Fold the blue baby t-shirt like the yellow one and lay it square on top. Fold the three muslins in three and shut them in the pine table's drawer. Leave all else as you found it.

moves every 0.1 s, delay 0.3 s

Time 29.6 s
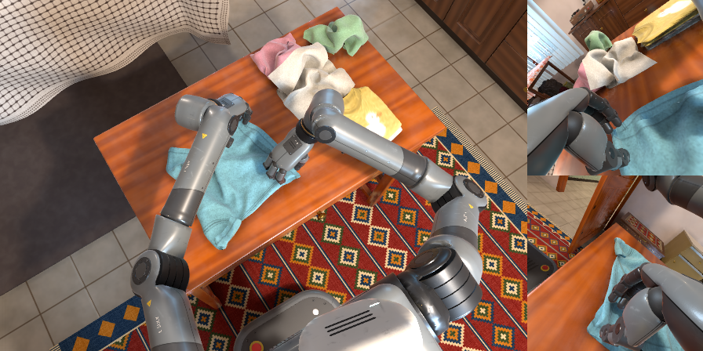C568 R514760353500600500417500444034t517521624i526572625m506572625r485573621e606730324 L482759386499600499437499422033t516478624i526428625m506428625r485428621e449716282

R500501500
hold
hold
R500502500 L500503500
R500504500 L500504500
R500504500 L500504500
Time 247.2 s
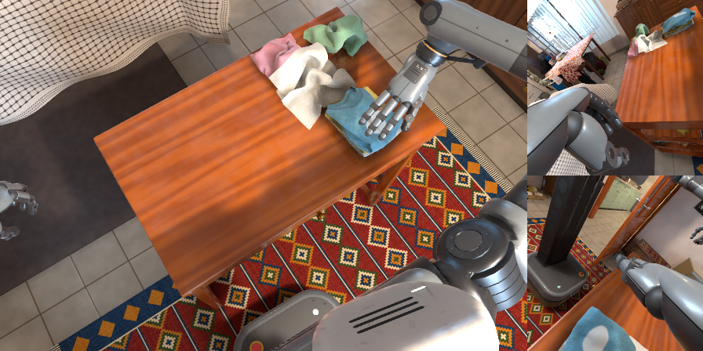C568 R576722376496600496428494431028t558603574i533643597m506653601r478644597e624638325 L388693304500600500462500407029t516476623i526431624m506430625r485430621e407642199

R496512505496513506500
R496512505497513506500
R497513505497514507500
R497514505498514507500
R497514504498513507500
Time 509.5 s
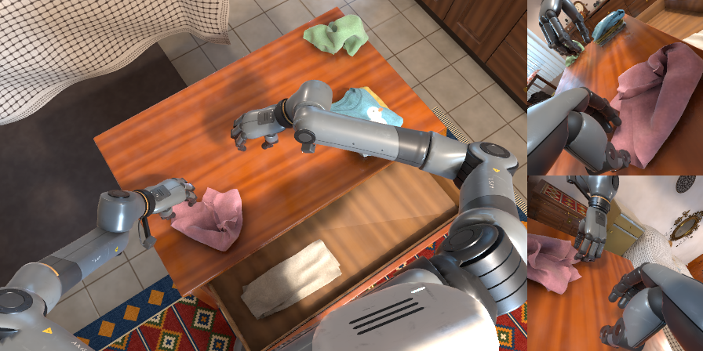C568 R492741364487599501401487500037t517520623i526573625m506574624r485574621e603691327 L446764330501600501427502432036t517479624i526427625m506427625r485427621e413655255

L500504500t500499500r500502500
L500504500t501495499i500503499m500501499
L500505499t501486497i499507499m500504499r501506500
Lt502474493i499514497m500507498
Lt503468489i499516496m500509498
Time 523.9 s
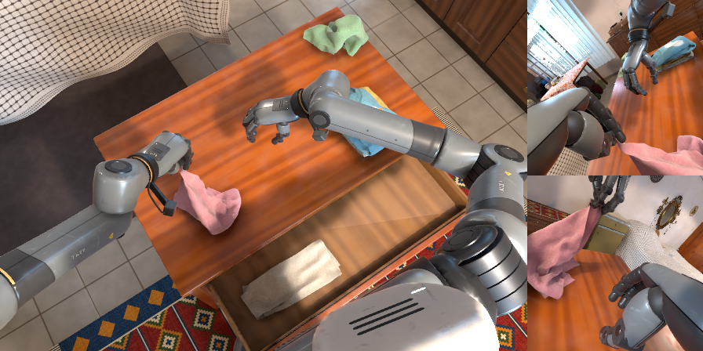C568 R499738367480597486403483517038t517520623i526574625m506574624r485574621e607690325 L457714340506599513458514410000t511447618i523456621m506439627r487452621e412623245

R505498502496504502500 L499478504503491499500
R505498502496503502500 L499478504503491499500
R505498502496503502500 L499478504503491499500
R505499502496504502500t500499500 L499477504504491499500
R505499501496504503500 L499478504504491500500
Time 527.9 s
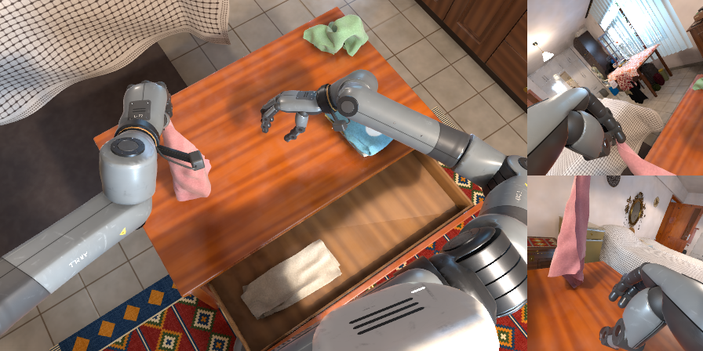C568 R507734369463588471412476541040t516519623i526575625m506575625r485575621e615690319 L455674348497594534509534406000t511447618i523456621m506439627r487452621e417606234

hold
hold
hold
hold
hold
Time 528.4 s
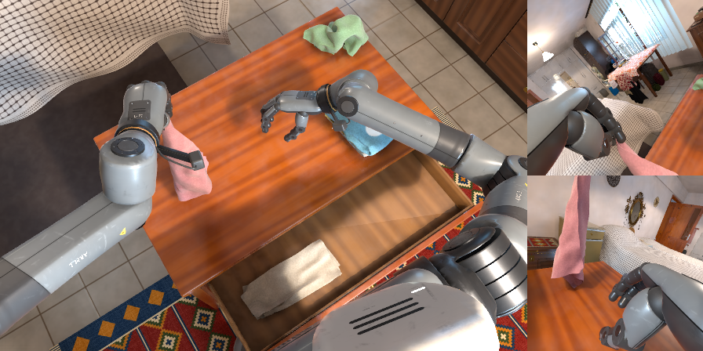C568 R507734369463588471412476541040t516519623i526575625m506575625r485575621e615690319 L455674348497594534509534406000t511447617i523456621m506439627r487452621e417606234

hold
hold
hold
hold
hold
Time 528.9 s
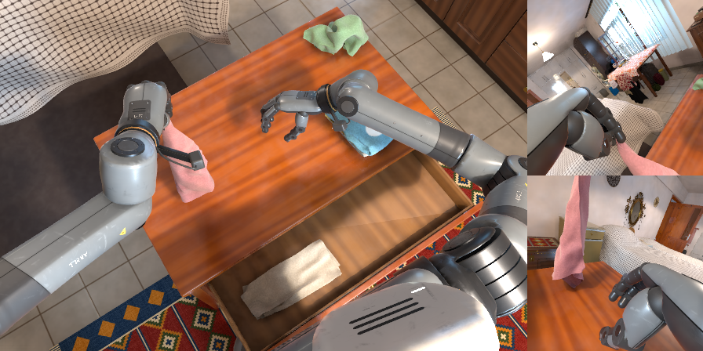C568 R507734369463588471412476541040t516519623i526575625m506575625r485575621e615690319 L455674348497594534509534406000t511447618i523456621m506439627r487452621e417606234

R499500500499500500500 L501499500500501500500
R498499500498500501500 L501498500500503500500
R497498500496500501500 L502497499501505500500
R495497500495500501500i500499500 L502496499501506500500
R494496500494501502500 L503494500500507500500
R493495499492501502500t500501500r500499500 L503492500500509500500
R493495499491501502500m500499500 L504492500501510500500
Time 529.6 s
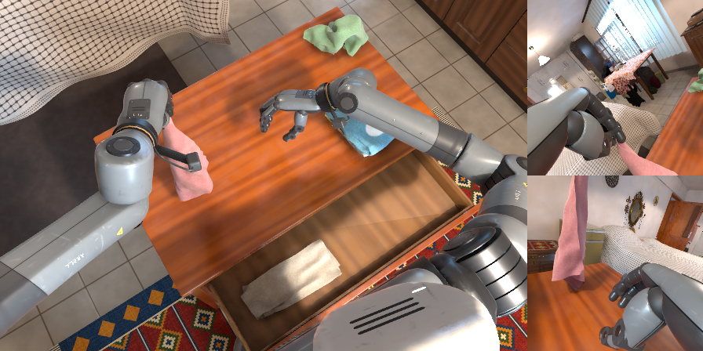C568 R506733369462586467412477542040t516519623i526575625m506575625r485575621e614690319 L456672347499594535503535406000t511447617i523456621m506439627r487452621e416606233

R492495500491501502500t501500500i500499500m500500501 L505492500501510500500
R492496499491501502500t501504500i500497500m500499500 L504493500500511500500
R492496499491501502500t500500501i500499500r500499500 L504493500500511500500
R492495499491501503500t500501500m500498499 L505493499501510500500
R492496500491501503500i500500499m500499500 L505493499501510500500
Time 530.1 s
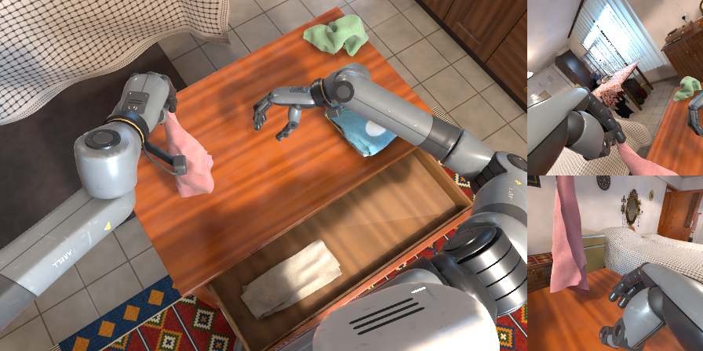C568 R502729368458579455414480547038t517519623i526573625m506575625r485574621e611691321 L458667348505593535487536408000t511447618i523456621m506439627r487452621e417605230

R491496499491501502500i500500499m500499500 L504493500500510500500
R491496499491501502500m500501500r500499500 L504494500500510500500
R492497498491501503500t500504499i500498500m500499499 L505495500500511500500
R492497499491502503500t500501500i500500501m500498500 L504495500500511500500
R491497499491502503500t500503500m500499500 L504495500500510500500
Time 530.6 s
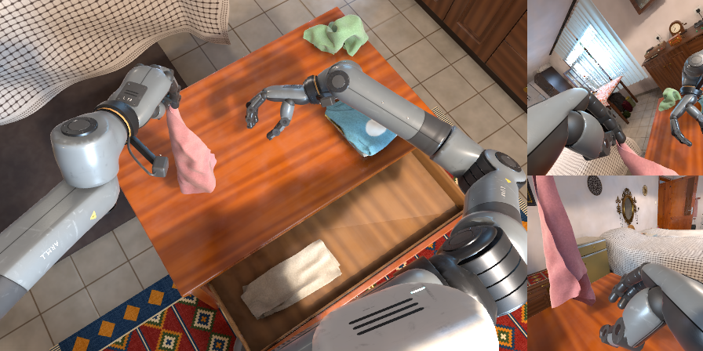C568 R497726368454568443415485551035t517521623i526572624m506573625r485573621e606693323 L461663347512593534469536412000t511447617i523456621m506439627r487452621e419601229

R492497498492501503500t500509499i500496500m500497500r500499500 L504496499500509500500e504496504
R493498498493501502500t500501500i500498500m500499500 L503497499500508500500e502498503
R494499499494501502500t500497501i500501500 L502498499500507499500
R496500499496501502500i500502500 L502498500500505499500
R498500499497501501500 L501500500500503500500
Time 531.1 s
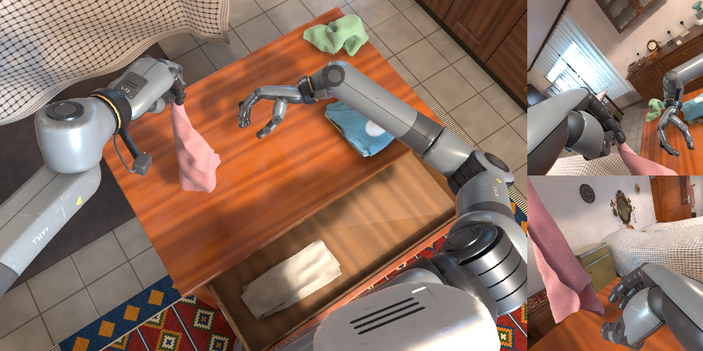C568 R492723366449555434417489555026t517527623i526570625m506571624r485572621e602695324 L463660347518593532453537420000t511447618i523457621m506439627r487452621e423596232

L502501500
L501501500
R499501500
hold
R500501500
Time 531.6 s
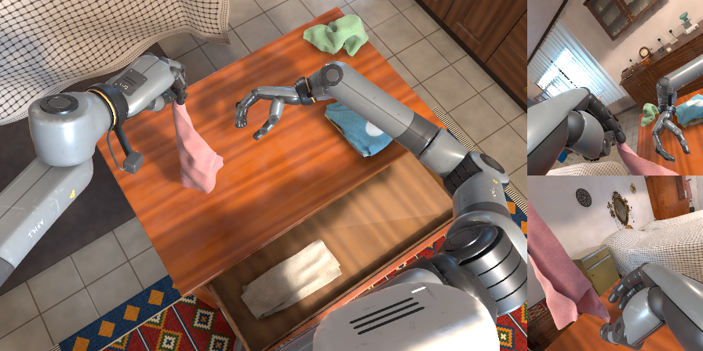C568 R490723366447549431418491557032t517523624i526571625m506571624r485571621e600696324 L464659347521593531447537423000t511447618i523457621m506439627r487452621e424596233

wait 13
R498501499500499500500
R496501498499498499500m500501500
R493502497498496498500
R491503496498495498500i500501500r500501500
R489503494497494498500
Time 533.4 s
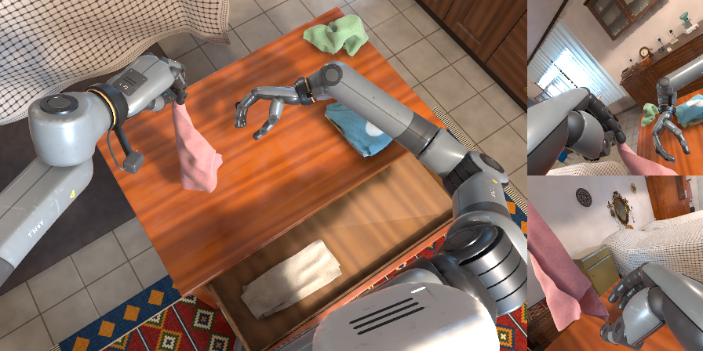C568 R490723366447550431418491557032t517523624i526571625m506571624r485571621e600696324 L464659347521593531448537423000t511447618i523457621m506439627r487452621e424596233

R487503494497493498500t500499499
R486503493498493498500
R486504493498494498500t500499500
R487503493498496498500
R488503493499497499500
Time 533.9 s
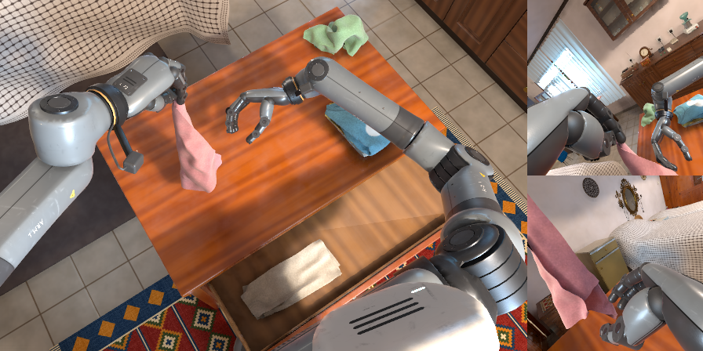C568 R485723363456548424412497548033t517522624i526572625m506571624r485572621e592696327 L464659347521593531448537423000t511447618i523457621m506439627r487452621e424596233

R489503491
R490503489
R491504487501499500500
R492504487e502500500
R494503486
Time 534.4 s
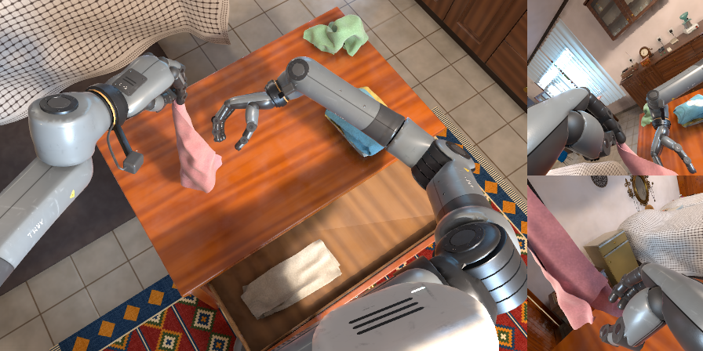C568 R478725359463547420409500541034t517521624i526572625m506571624r485572621e585696330 L464659347521593531448537423000t511447618i523457621m506439627r487452621e424596233

R496502485
R497503487
R497502489
R498502492
R499502495
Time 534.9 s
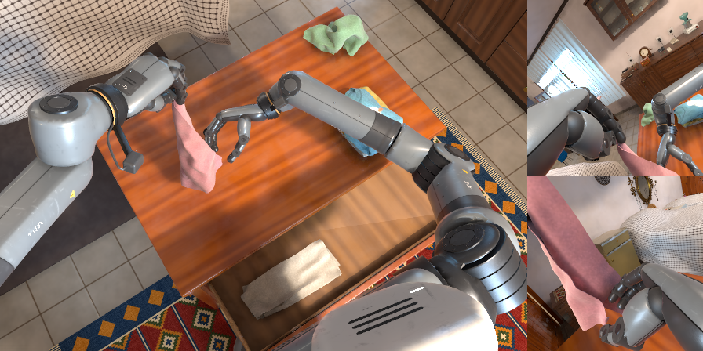C568 R474726351464547420409500541034t517521624i526572625m506571624r485572621e586697328 L464659347521593531448537423000t511447618i523457621m506439627r487452621e424596233

hold
hold
R500501500
hold
hold
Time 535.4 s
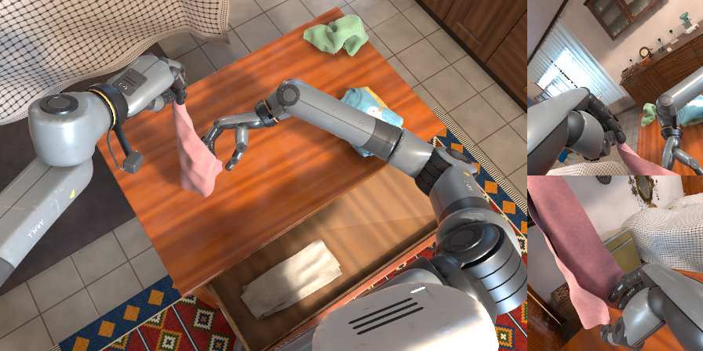C568 R473726347464547420409500541034t517521624i526572625m506571624r485572621e587698327 L464659347521593531448537423000t511447618i523457621m506439627r487452621e424596233

hold
hold
hold
hold
hold
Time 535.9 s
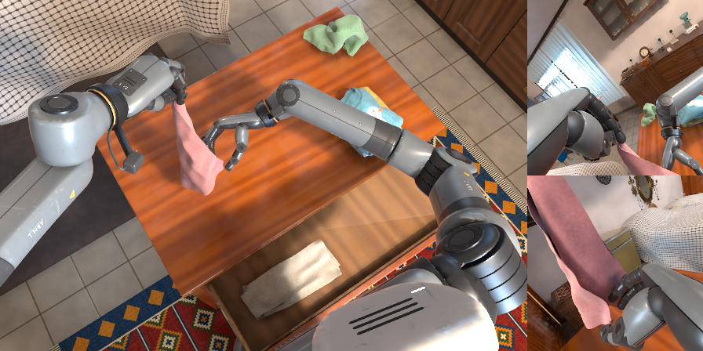C568 R473726347464547420409500541034t517521624i526572625m506571624r485572621e587698327 L464659347521593531448537423000t511447618i523457621m506439627r487452621e424596233

Rt500501500i500499500r500499500
R500501497t500503499r500495500
R499501494t501511498i500495499m500498500r501494500
R499501493t500504500i500496500m500496500r500497500
R499500493t500506499i500496499m500498500r500498500
R499501494t499498501i500500501r500498500
R499501495t499501500i500497500m500496500r500495500
R499501496t500501501
R500502498t500503500i500495500m500496500
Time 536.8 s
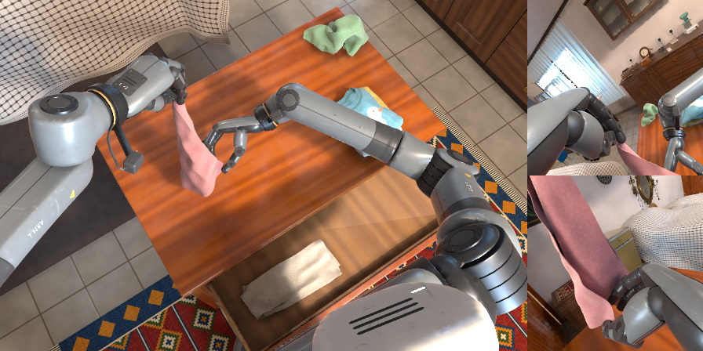C568 R473726344464547420409500541023t517528623i525567624m506569624r486567621e588699326 L464659347521593531448537423000t511447618i523457621m506439627r487452621e424596233

Ri500498500m500499500r500498500
Rt501515496i499491498m500496499r500497500
Rt503527490i499485495m500492497r500497500
Rt504529487i499484494m500490497r500497500
Rt503520490i499488495r500497500
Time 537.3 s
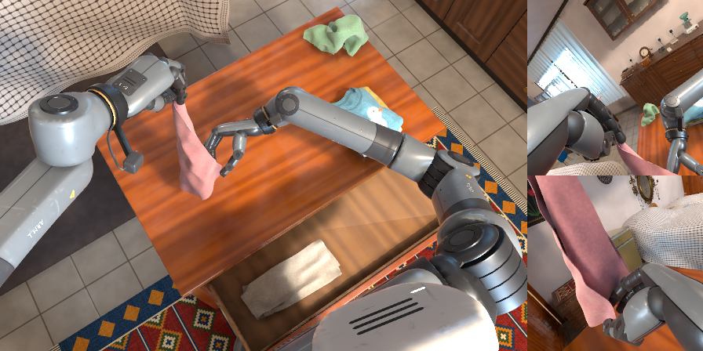C568 R473726343464547420409500541017t517530623i525563625m506564624r486562621e589699326 L464659347521593531448537423000t511447618i523457621m506439627r487452621e424596233

Ri499487495m500495499r500497500
Rt504517492i499486495
Rt504518491i499485494m500494498r500498500
Ri499485494m500494498r500498500
Rt505519491i499484494m500493498r500498500
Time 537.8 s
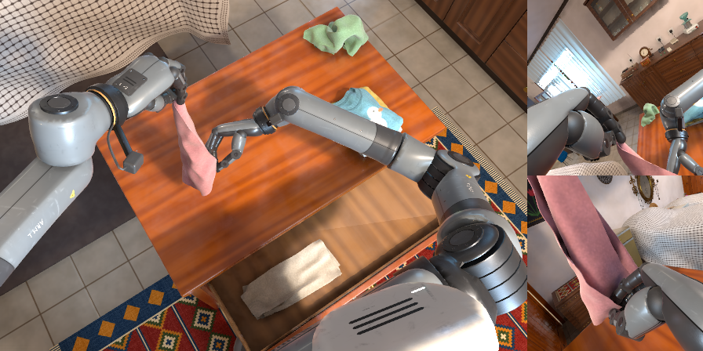C568 R472726343464547420409500541000t516546619i524557623m506557622r487557621e589699326 L464659347521593531448537423000t511447618i523457621m506439627r487452621e424596233

Rr500498500
Ri499484493
Rt505521490i499483493m500492497r500498500
hold
R501501500
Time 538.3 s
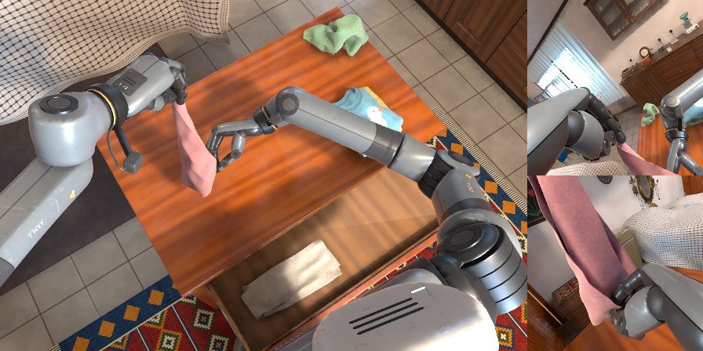C568 R472726343464547420409500541000t516546619i524556624m506556623r487554621e589699326 L464659347521593531448537423000t511447618i523457621m506439627r487452621e424596233

R503500501t505521489i499482492m500491497r500498500 L500501499
R505500503502501499500 L499502498500499500500
R508499505503502499500t505522489 L498502496500497500500
R511498505504503499500m500491496 L498503495500496500500
R515497507505503499500 L498504494500495500500
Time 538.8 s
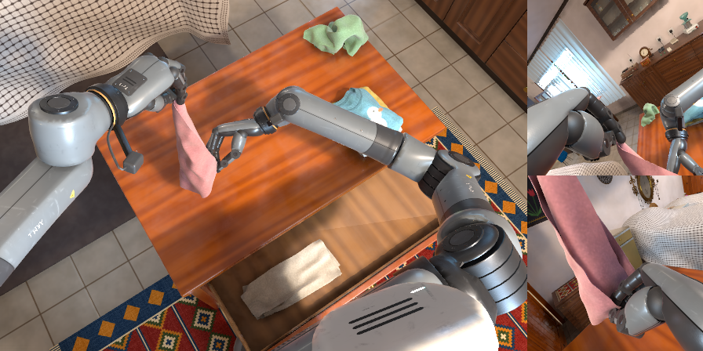C568 R473726343464547420409500541000t516547620i524556624m506556624r487552621e589699326 L464659347521593531448537423000t511447618i523457621m506439627r487452621e424596233

R516496508505504498500t505522488i498481492m500490496 L497505493499494501500
R516495508506505498500r500499500 L497505493499493501500
R517495508507504498500 L497506493499492500500
R517494508507504498500t505523488 L496507493499492500500
R516494508507505497500 L496507493499492501500
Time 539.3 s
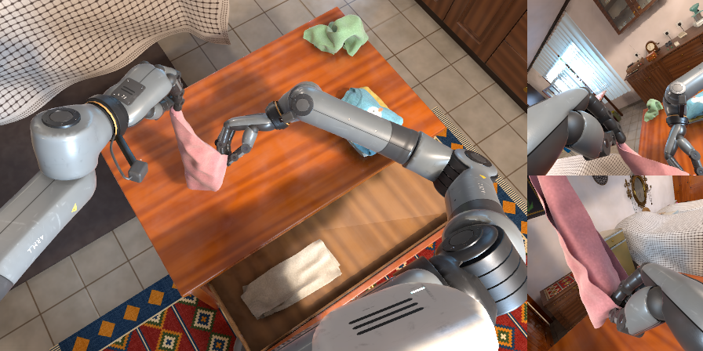C568 R479725347461555426411499546000t515547620i524556625m506556624r487551621e597697325 L462660344518593532454536419000t511447618i523457621m506439627r487452621e423596229

R515494507507506497500 L496507493499492501500
R515493507507506497500 L496507493498491501500
R516491507508506496500m500490495e520482499 L495508492498491501500
R516490507508506496500e520480499 L495510492498490500500
R515489506508506496500 L494510492498489500500e496505493
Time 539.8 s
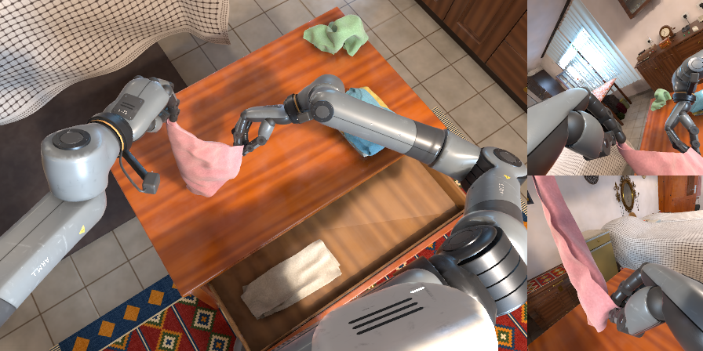C568 R488722352457566438416496554000t515547620i524555625m506556624r487550621e608691324 L460663341512594532466535412000t511447618i523457621m506439627r487452621e422597224

R514488506509506496500 L494511493498489500500e495507493
R514487505509507495500 L496512493498490501500e494508495
R514487504508507495500 L497512493498490501500e494509497
R513487504508507495500 L497512494498489500500e494509499
R512487504508507495500 L499512495498489500500e495508502
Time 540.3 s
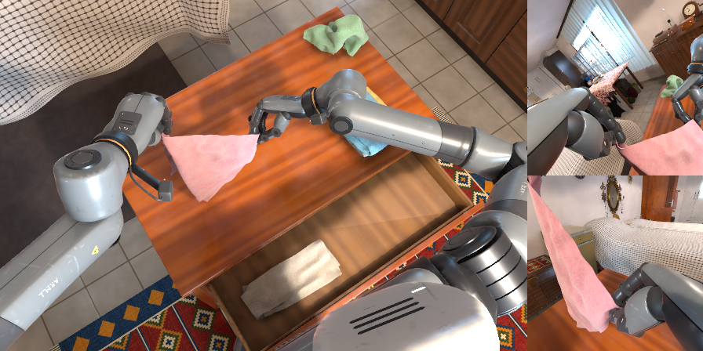C568 R497716356456578455423493563000t515547620i524555625m506555624r487550621e618682322 L457668336506595530484531406000t511447618i523457621m506439627r487452621e420599220

R510486504509506495500 L500513496497490500500e495507505
R510487503508506494500 L501513497497490500500e496506507
R509487503508507494500 L502513497498490500500e499502510
R509487502508507494500 L503513497498490500500
R509486502508506494500 L503514498498490500500
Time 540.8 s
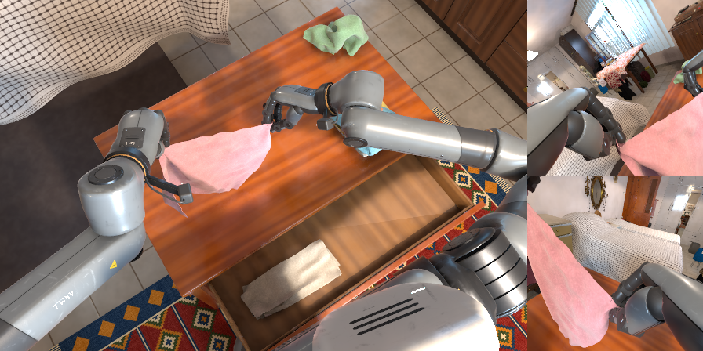C568 R504708359460588474431490571000t515547620i524555625m506555624r487550621e624676319 L455674333499596526503526404000t511447618i523457621m506439627r487452621e416605221

R508485502507506493500 L503515498498490499500
R507484502507506493500 L502515497498490499500
R507485501507506493500 L501515497498490500500
R507485500507507493500 L502515498498491500500
R505486500507506494500e491503507 L502514498498492499500
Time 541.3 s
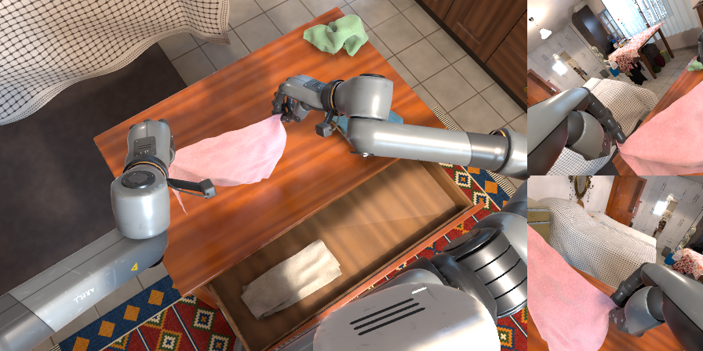C568 R510700361469595491439487578000t515547620i524555625m506555624r487550621e626672319 L456681331495597522522522405000t511447618i523457621m506439627r487452621e416606228

R503488500506504495500e482531503 L502512498499493499500
R503491500504503495500e476546499 L501510499499494499500
R503495500502503496500e477539498 L500508499499496500500
R501498500501502498500e483524499 L500505499499497500500
R500500499e492510500
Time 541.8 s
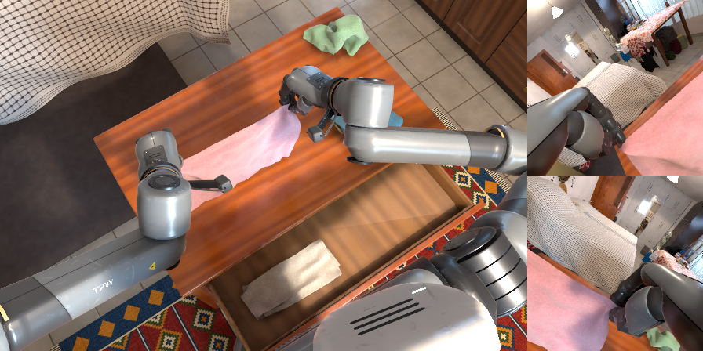C568 R513692362480598507446483582000t516547620i524555625m506555624r487550621e623675322 L457688330493598518537519409000t511447618i523457621m506439627r487452621e417606235

hold
L501501500
hold
hold
hold
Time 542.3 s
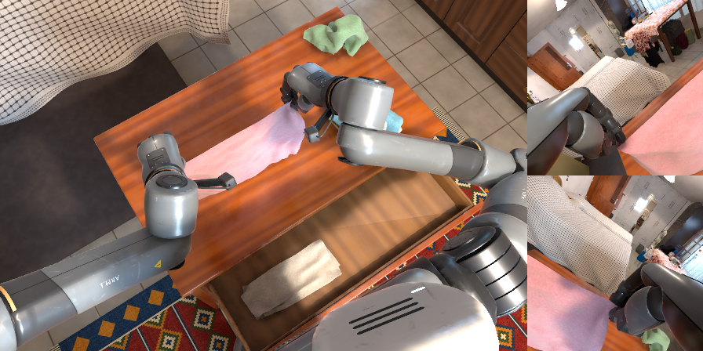C568 R514690362483598509447483583000t516547620i524555625m506555624r487550621e616687320 L457690329493598516542518411000t511447618i523457621m506439627r487452621e418606238

hold
hold
hold
hold
hold
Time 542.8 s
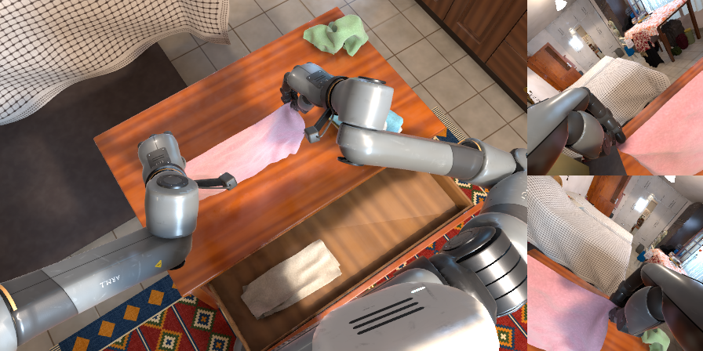C568 R514690362483598509447483583000t516547620i524555625m506555624r487550621e616687320 L457690329493598516542518411000t511447618i523457621m506439627r487452621e418606238

hold
hold
hold
hold
hold
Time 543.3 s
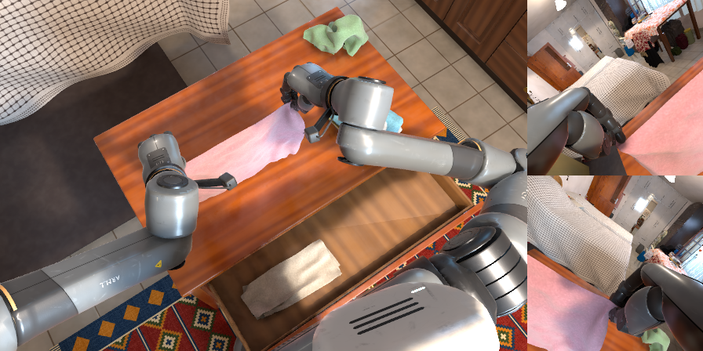C568 R514690362483598509447483583000t516547620i524555625m506555624r487550621e616687321 L457690329493598516542518411000t511447618i523457621m506439627r487452621e418606238

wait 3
B497500497
B488500486
B474501470
R504499497501501500500 B461502455
L506497495 B450503444
L505498496 B444503438
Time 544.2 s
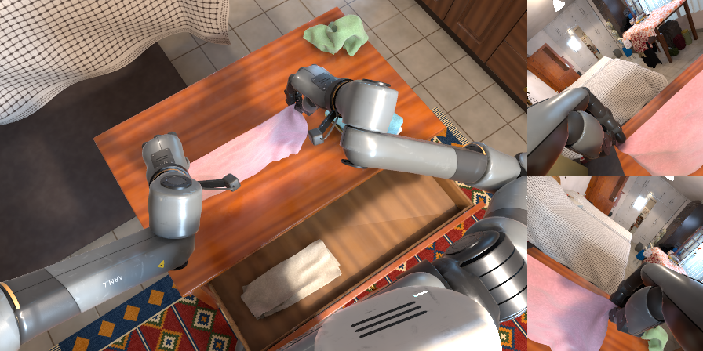C568 R518690360484598509449484585000t516547620i524555625m506555624r487550621e618687318 L461691329494599516539517410000t511447618i523457621m506439627r487452621e419606238

R501500497 B441503436
R499501499 B443503438
B448503444
Rr500499500 B457502454
R499502502 B469501468
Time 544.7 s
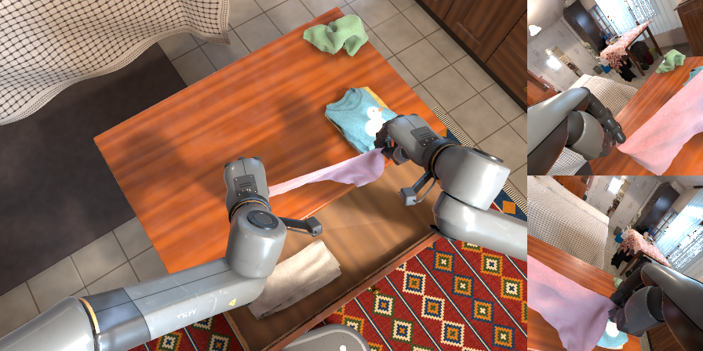C568 R561690333486598514470483594000t516547620i524555625m506555624r487550621e646687273 L498690315497598517518518403000t511447618i523457621m506439627r487452621e435606238

R497502504 L498503503 B484501483
Ri498481491 L496504504
hold
R498503503
hold
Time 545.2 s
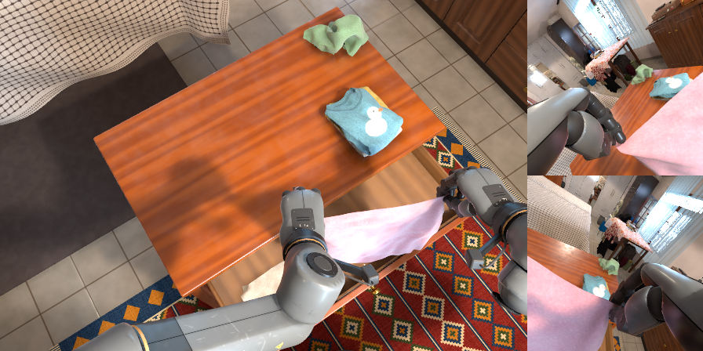C568 R582689312488598516483482597000t516547620i524555625m506555624r487549621e661687237 L518689303499598518505518402000t511447618i523457621m506439627r487452621e446606235

hold
hold
hold
L499502502
hold
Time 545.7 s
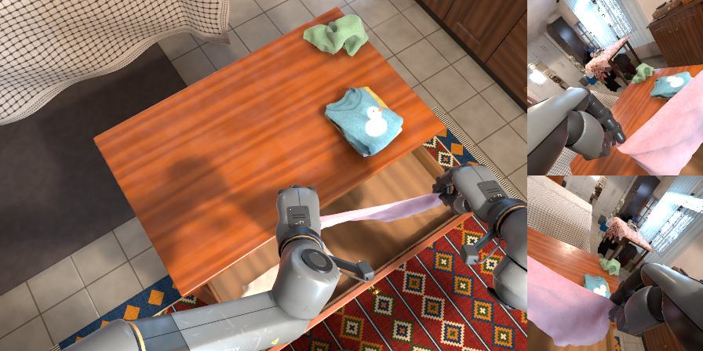C568 R581689314488598515483483597000t516547620i524555625m506555624r487549621e660687238 L516690304499598518506518402000t511447618i523457621m506439627r487452621e445606235

hold
R502501500 L502501499500499500500
R503503502500499499500 L503503499500498500500
R504505505500498499500 L505505500500497500500
R505507506500498499500 L507507500499496500500
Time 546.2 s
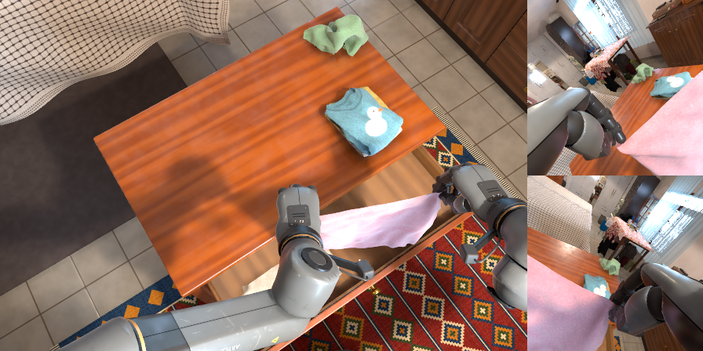C568 R581690314488598515483483597000t516547620i524555625m506555624r487549621e660687238 L516690305499598518506518402000t511447618i523457621m506439627r487452621e446606235

R507508507500498499500 L510508500499495500500
R509508508500497498500 L512508499499494500500
R510509510500496498500 L512509499499494500500
R510510510500496498500 L512510500500494500500
R510510509500497498500 L513511500500494500500
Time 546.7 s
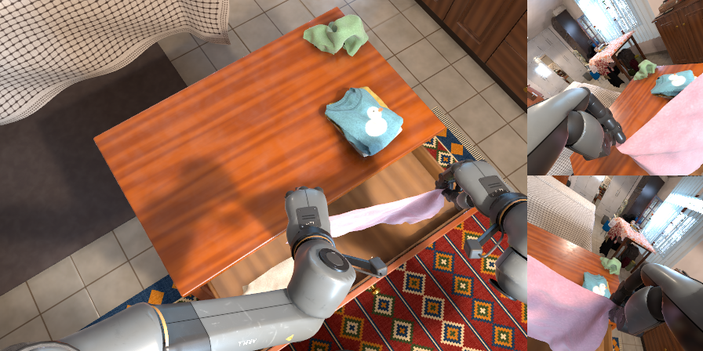C568 R584693317490598515479484596000t516547620i524555625m506555624r487549621e661686236 L520693304498599516513517402000t511447618i523457621m506439627r487452621e450605240

R510509509500497498500 L513510499499494499500
R511510509500497498500 L513510499499494499500e518499512
R510510509500497498500 L513510499499494500500e520499512
R510510508500497499500 L513510500499495500500e518501512
R510510508499496499500 L512510500499495500500
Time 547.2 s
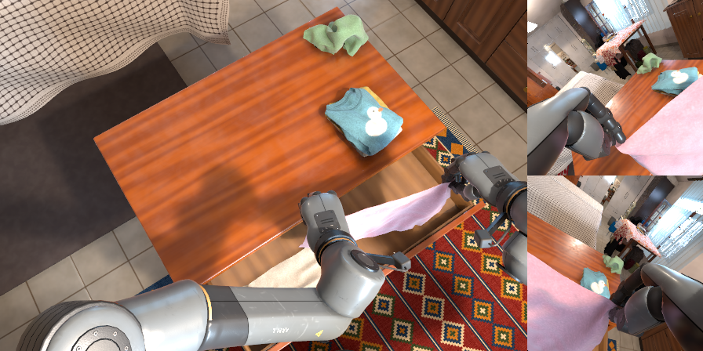C568 R590697322493599514472485595000t516547620i524555625m506555624r487549621e663685234 L527698304497599515524515404000t511447618i523457621m506439627r487452621e459607249

R510511508499496499500 L512510500499495499500
R510510509500497499500 L512511499499495499500
R510510508500497499500 L513511500499496500500
R510510507500497499500 L513510500499496500500
R511511507499497499500 L513510500499496499500
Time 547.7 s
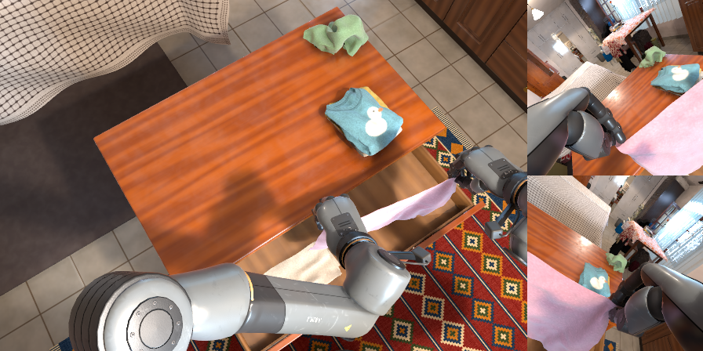C568 R596703327494599512465487593000t516547620i524555625m506555624r487549621e664684233 L534703304496599513534513407000t511447618i523457621m506439627r487452621e469608256

R511510508499497500500 L513510500499496499500
R511510508499497500500 L514510500499496500500e518504507
R511510507499496499500 L515510500500496500500e519504506
R511510507499496499500 L515510499500497499500e516507506
R512510507499497500500 L515511499499497499500e515507506
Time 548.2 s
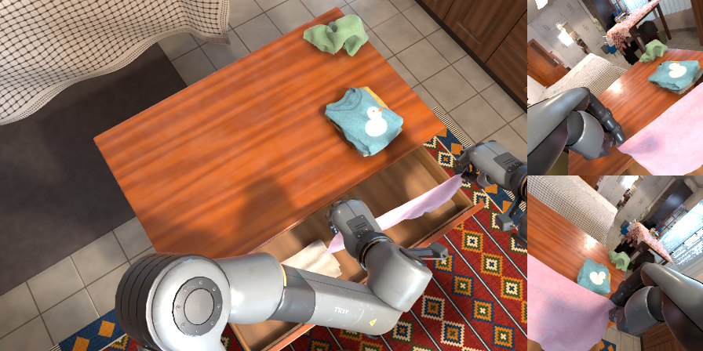C568 R601708331495599511459488591000t516547620i524555625m506555624r487549621e665683232 L541708304495599510541511410000t511447618i523457621m506439627r487452621e478613261

R511510507499497500500 L514511500499497499500
R511511507499497499500 L514511500499497499500
R510511507499497499500 L513511501499497499500
R509511507499497499500 L512511501499497500500
R509511506500497499500 L511512501499498500500
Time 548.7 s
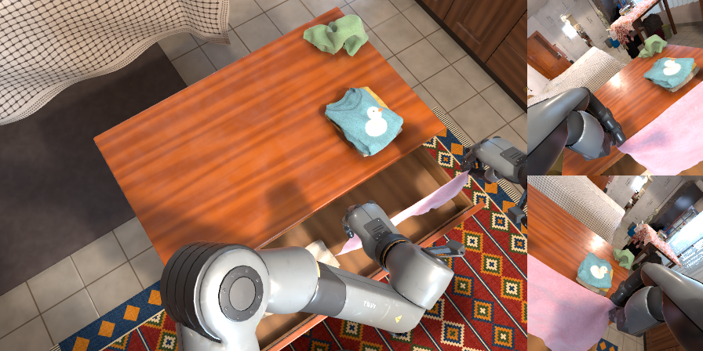C568 R608713335495600508453491588000t515547620i524555625m506555624r487549621e665682232 L549713303496600509547510412000t511447618i523457621m506439627r487452621e488617265

R508512505 L510512501499498499500
R506514504499499500500 L507513501
R504514503499499499500 L505514502499499499500
R503515503499499499500 L505515502
R503515503 L504515502
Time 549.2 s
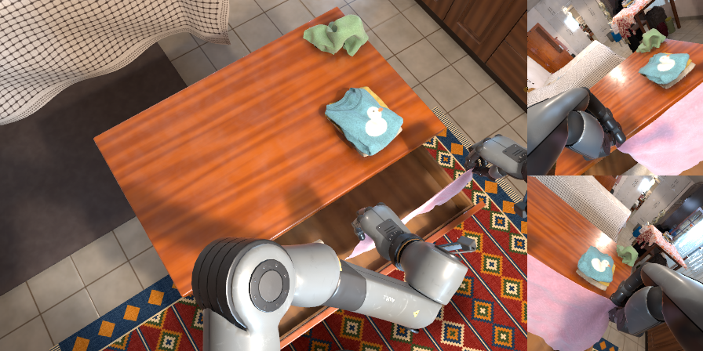C568 R613719338496600507449492586000t515547620i524555625m506555624r487549621e665682234 L555719304496600506551507414000t511447618i523457621m506439627r487452621e494623267

R502513502 L503514501e507505501
R502511502 L502511501499499499500
R501508501500499499500 L501509500
R501506500 L500506500500500500500
R500504500499500500500 L500503500
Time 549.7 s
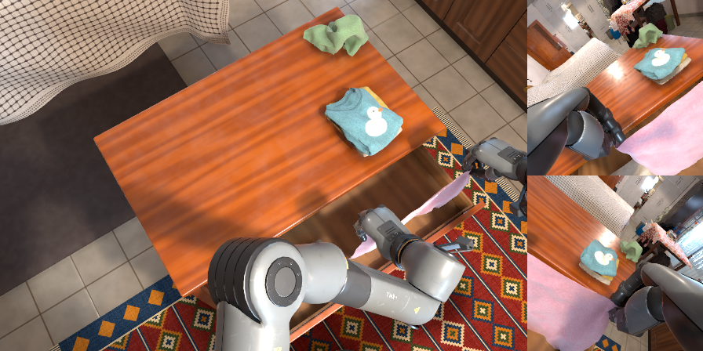C568 R614726340497600505448494585000t515547620i524555625m506555624r487549621e663684235 L558726305497600505552506415000t511447618i523457621m506439627r487452621e498629269

hold
L500501500
hold
hold
L500501500
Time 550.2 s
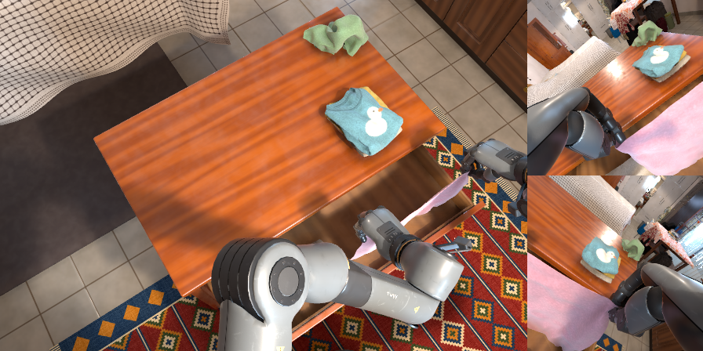C568 R615728340497600504447495585000t515547620i524555625m506555624r487549621e663684235 L558728305497600505552506415000t511447618i523457621m506439627r487452621e499630269

hold
R500502500 L500503500
R500504501501500500500 L500505500
R499507501 L499507501
R498509502501500501500 L498509502501500501500
R497511503502500501500 L498511503502500501500
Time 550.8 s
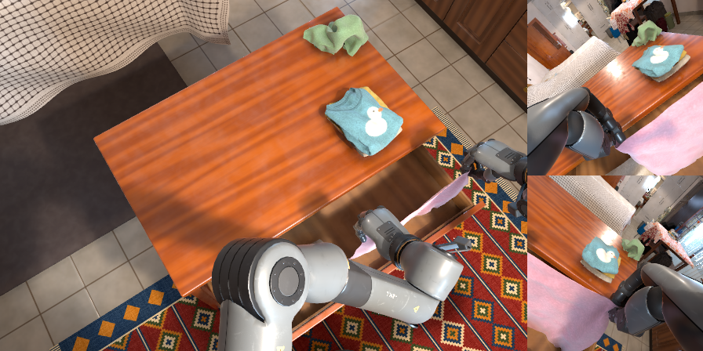C568 R615729340497600505447495585000t515547620i524555625m506555624r487549621e663684235 L558729305497600505552506415000t511447618i523457621m506439627r487452621e499630269

R498513504502500501500 L498513504502500501500
R497513505502500501500 L497514505502499501500
R496513507502500501500 L496513506502499501500
R496513508502500501500 L495512507502500501500e494516502
R495512508503500502500 L494512508502500501500e490521502
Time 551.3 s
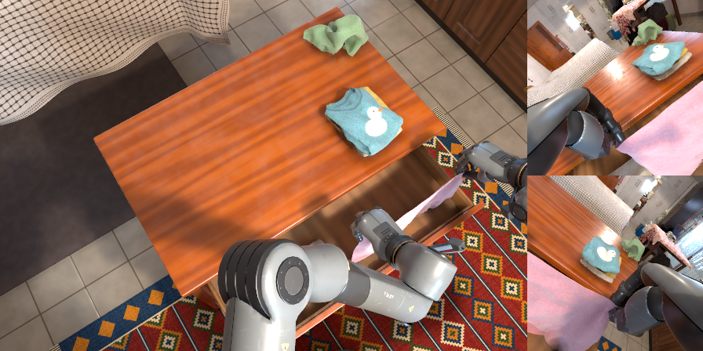C568 R614734342496600507448491585000t515547620i524555625m506555624r487549621e661687235 L557734307496600507552508415000t511447618i523457621m506439627r487452621e500634269

R494511509 L493512510502500501500e490521502
R494511510502500501500 L494511510502500502500e494516502
R494510510503500501500 L494511510503500501500e496515501
R494513508502500501500 L493512509503500501500e493517500
R494510510502500501500 L493510510503500501500e495513500
